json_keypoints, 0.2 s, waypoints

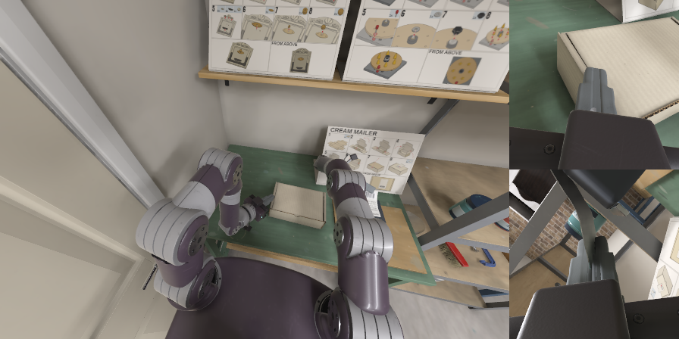R 539 -370 128, -25 -94 -23, 65 2 -76, 4. L 423 40 89, 79 -54 -29, -56 -83 1, 0. Base. Camera 17 18 730, 65 15 -75, 23 -97 0
{"right": {"points": [569.3, -257.5, 155.4, 531.5, -370.6, 137.0, 547.1, -370.2, 118.5]}, "left": {"points": [327.4, 104.8, 123.6, 416.9, 31.9, 89.2, 428.1, 48.5, 89.0]}, "base": [0.0, 0.0, 0.000]}

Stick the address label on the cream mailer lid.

{"right": {"points": [562.2, -257.8, 184.9, 525.0, -370.6, 165.0, 537.8, -370.4, 149.7]}, "left": {"points": [328.1, 103.9, 121.3, 417.2, 31.3, 85.3, 428.4, 47.9, 85.2]}, "base": [0.2, 0.1, 0.000]}
